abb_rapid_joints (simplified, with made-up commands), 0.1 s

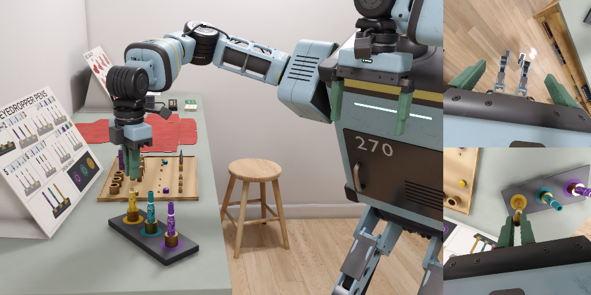R joints -30 126 48 86 109 -77 -153, 546 -420 139, -1 -1 -100, 8 100 -1, 12. L joints 148 21 -82 108 -58 98 -89, 364 42 326, 0 0 -100, 0 -100 0, 110. Torso joints 383. Base. Camera 1083 392 526, -68 -66 -32, -71 71 2
T_ROB_R: MoveAbsJ [-29.5,125.6,48.0,86.1,109.3,-77.3,-152.8], v10, fine, tool0;
T_ROB_R: g_MoveTo 12.2;
T_ROB_L: MoveAbsJ [148.4,21.1,-82.1,108.2,-57.6,97.9,-88.6], v10, fine, tool0;
T_ROB_L: g_MoveTo 110.0;
Set_torso [382.8];
Set_base [0.0,0.0,0.0];

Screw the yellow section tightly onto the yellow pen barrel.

T_ROB_R: MoveAbsJ [-31.5,126.6,48.1,85.1,109.2,-75.7,-154.5], v150, fine, tool0;
T_ROB_R: g_MoveTo 8.4;
